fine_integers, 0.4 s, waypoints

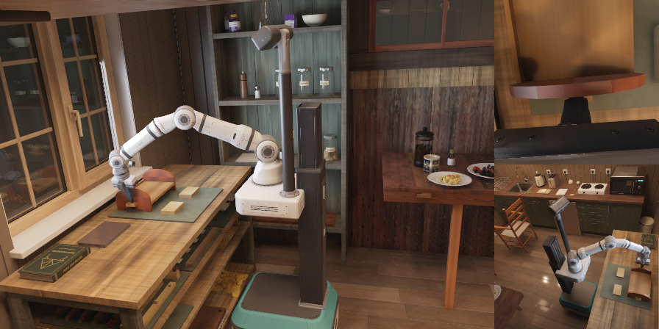R 707 195 92, 2 -26 -97, -100 -2 -2, 0. Base. Camera -472 1819 839, 31 -90 -31, -95 -31 -7
70722,19482,9162,21136,-20662,2969,0,0,0,0

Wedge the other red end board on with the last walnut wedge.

70667,20660,12751,20889,-20456,3479,1600,0,0,-1
